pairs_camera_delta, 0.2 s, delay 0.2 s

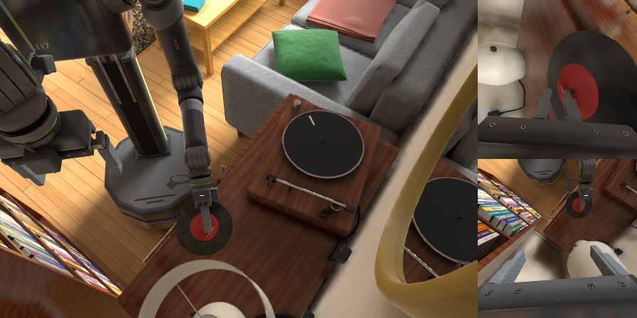R -253 20 532, 2 50 87, 99 -14 6, 110. L -93 203 1009, 13 99 9, -6 -8 100, 19. Camera 998, -2 -50 -87

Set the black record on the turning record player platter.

R: position x=+0 y=+0 z=+0 | L: position x=-9 y=-29 z=+16 rotation rx=+0.5 ry=+0.0 rz=+0.0 grip=+1
